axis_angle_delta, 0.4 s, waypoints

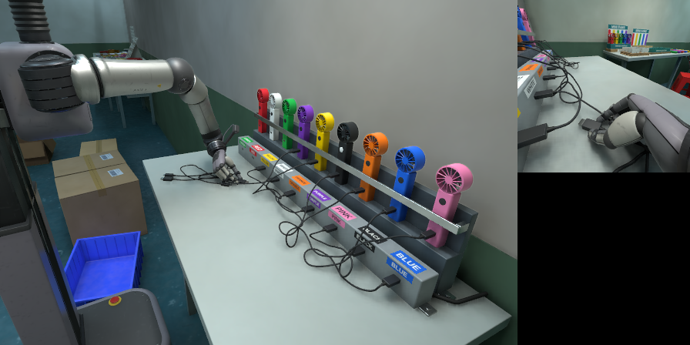R 498 -118 811, 48 -55 -68, -75 -66 0, 7, tips 14 25 105, 13 53 107, 5 36 62, -8 34 56. Base. Camera 107 -940 1269, 45 78 -43, 87 -49 1

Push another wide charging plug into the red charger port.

position: 0.3 0.1 0.6; rotation: 0.36 0.13 0.92 0.7; gripper: 0.0; thumb: 0.1 2.0 -0.6; index: 0.3 -2.2 -0.8; middle: 0.0 0.0 -0.3; ring: 0.0 0.0 -0.3
base: 0.0 0.0 0.0
